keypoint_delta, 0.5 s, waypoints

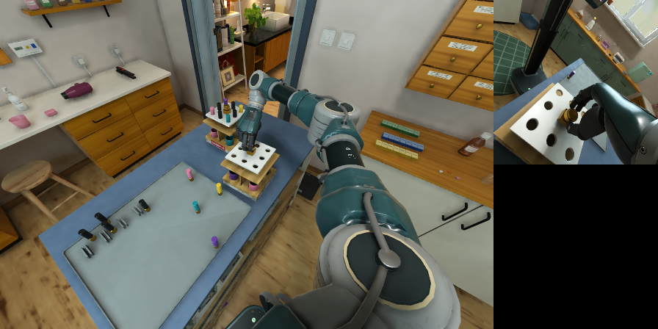R 24 495 523, -4 100 -6, -39 -8 -92, 27, tips 15 24 125, 24 66 126, 6 68 125, -10 40 66, -22 39 59. Base. Head -39 48. Camera 715, 1 76 65, 100 -2 0

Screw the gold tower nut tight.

R501501499494499484509503521t501513497i499493498m500496498r500500495l502501496 B500500500
